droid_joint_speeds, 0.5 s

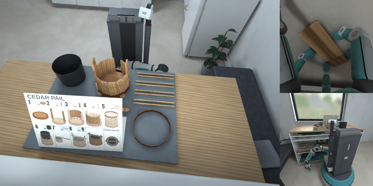R joints -70 69 80 0 31 29, 258 549 17, 0 -1 -100, 75 66 0, 141, tips 0 -117 131, 35 -12 146, 35 48 147, -35 48 147, -35 -12 146. Torso joints 41. Base. Camera 1164 150 1704, -56 -1 -83, -3 100 2

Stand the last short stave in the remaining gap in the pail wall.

[0.05, 0.10, -0.25, 0.00, 0.15, -0.04, 0.11, 0.000, 0.000, 0.000, 0.000, 0.000, 0.000, 0.000, 0.000, 0.000, 0.000, 0.000, 0.000, 0.000, 0.000, 0.000, 0.000, 0.000, 0.000, 0.000]
